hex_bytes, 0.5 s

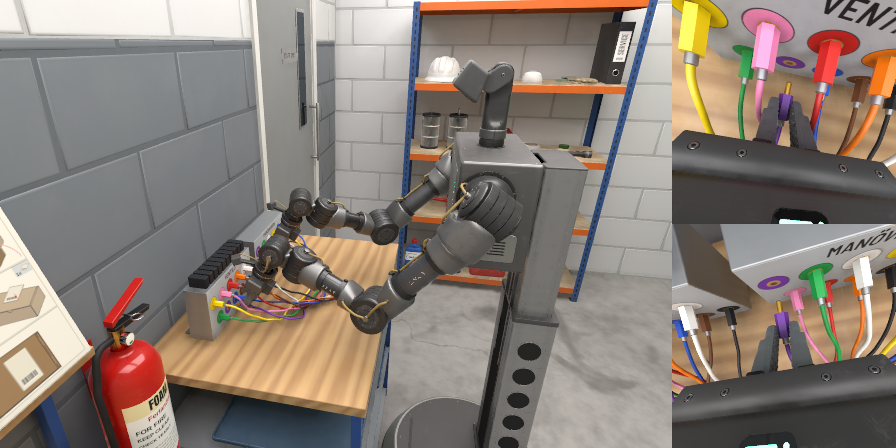R -209 649 1269, -45 88 11, 23 -1 97, 15. L -265 704 1034, -46 88 10, 22 1 97, 15. Base. Camera 771, 0 40 92, 100 0 0

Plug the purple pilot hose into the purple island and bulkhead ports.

80380080D8078047F9FFF7F48038307F580B807FFF800800800
